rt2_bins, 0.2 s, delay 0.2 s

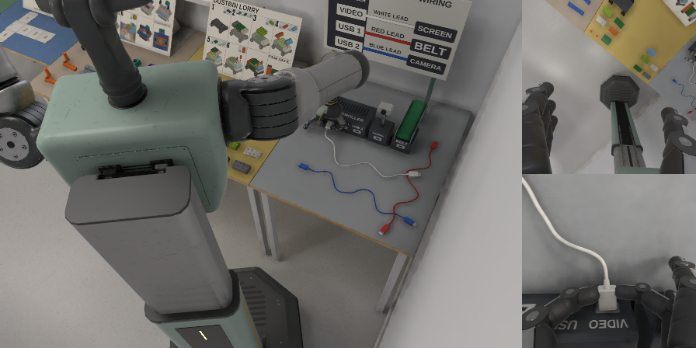R 553 -442 731, 4 2 -100, 47 88 4, 15, tips 0 -19 128, 23 78 145, 0 14 130, -23 78 145. L 533 183 1386, 0 0 -100, 0 -100 0, 126, tips 0 76 145, 23 -74 147, 0 -74 147, -23 -74 147. Base. Camera -489 -248 1938, 58 4 -81, -6 -99 -10

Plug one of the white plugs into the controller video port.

0 129 127 128 128 128 128 254 128 128 128 128 128 128 128 128 128 128 128 128 128 128 128 128 128 128 0 128 128 128 128 128 128 128 128 128 128 128 128 128 128 128
